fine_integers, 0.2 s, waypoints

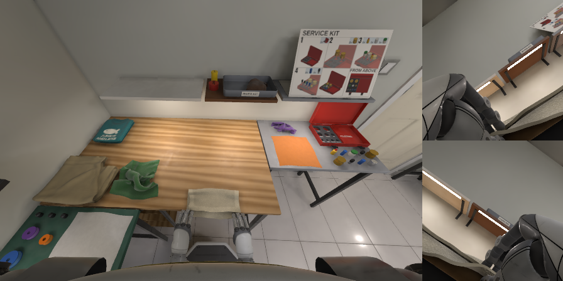R 300 -114 9, 89 2 -46, 46 1 89, 4, tips 16 37 135, 25 59 136, 7 56 136, -11 61 131. L 312 99 10, 89 -7 -45, -45 4 -89, 5, tips 16 -36 135, 25 -57 136, 7 -58 136, -11 -61 131. Base. Head 0 48. Camera 130 0 736, 67 0 -74, 0 -100 0
29962,-11407,879,15344,15681,9598,418,1631,3725,13466,2493,5921,13591,691,5605,13631,-1113,6086,13125,31240,9908,994,-14924,16221,-9939,513,1617,-3637,13460,2492,-5744,13619,662,-5796,13586,-1125,-6051,13140,0,0,0,-15,8392

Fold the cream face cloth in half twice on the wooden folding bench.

29798,-11407,636,15346,15687,9586,0,1731,4325,13466,2493,5321,13491,684,5141,13601,-1113,5586,13125,31176,9909,650,-14930,16226,-9936,0,1717,-4237,13460,2492,-5044,13519,662,-5196,13586,-1125,-5551,13140,0,3,3,-9,8385
